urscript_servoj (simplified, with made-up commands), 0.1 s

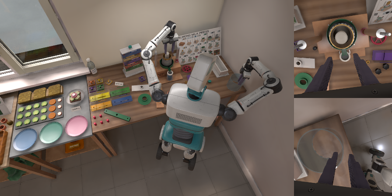R joints -47 137 33 84 -56 72 105, 510 -357 142, 0 0 -100, -100 -10 0, 27. L joints 124 35 -107 63 113 -106 -119, 538 293 308, 1 1 -100, 56 -83 0, 53. Torso joints 387. Base. Camera -622 39 1391, 50 22 -84, 32 -94 -5
right: servoj([-0.8229, 2.3984, 0.5837, 1.4666, -0.9715, 1.2631, 1.8304])
right: rq_move(201)
left: servoj([2.1702, 0.6110, -1.8697, 1.0930, 1.9692, -1.8427, -2.0832])
left: rq_move(150)
set_torso([0.387])
set_base([0.000, 0.000, 0.0000])

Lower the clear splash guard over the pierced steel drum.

right: servoj([-0.8244, 2.3933, 0.5855, 1.4752, -0.9805, 1.2537, 1.8334])
left: servoj([2.1662, 0.6125, -1.8699, 1.0930, 1.9709, -1.8419, -2.0831])
set_torso([0.388])
set_base([0.000, 0.000, 0.0002])
